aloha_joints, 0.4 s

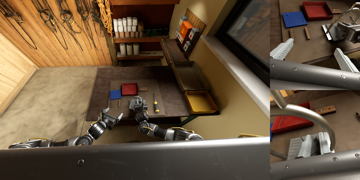R joints 14 5 -71 69 52 -30 -150, 530 -61 47, 89 1 -46, 1 -100 0, 21. L joints 14 40 -85 114 42 -39 -152, 402 144 115, 74 -34 -57, -42 -91 0, 110. Torso joints 933. Base. Head -2 55. Camera 122 -3 818, 57 -2 -82, -4 -100 0
[0.242, 0.699, -1.477, 1.992, 0.728, -0.686, -2.653, 1.00, 0.244, 0.090, -1.231, 1.200, 0.916, -0.519, -2.625, 0.19, 0.933, 0.000, 0.000, 0.000, -0.043, 0.968]

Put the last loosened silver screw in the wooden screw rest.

[0.242, 0.699, -1.477, 1.992, 0.728, -0.686, -2.653, 1.00, 0.253, 0.083, -1.226, 1.178, 0.898, -0.514, -2.610, 0.19, 0.933, 0.000, 0.000, 0.000, -0.044, 0.967]
